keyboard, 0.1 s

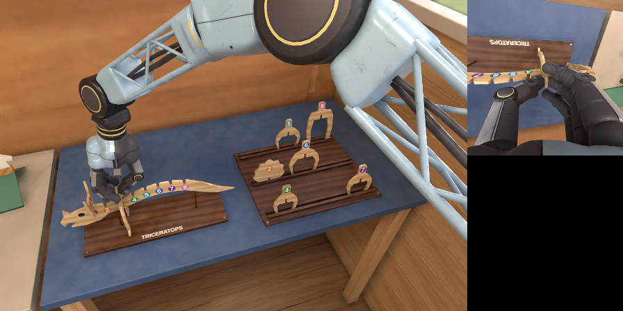R -300 619 549, -17 98 -5, -94 -18 -29, 1, tips 0 -12 175, 30 3 176, 0 12 179, -30 4 176. Camera 778, 0 68 73, 100 1 0

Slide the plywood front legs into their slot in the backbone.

> f1 x1
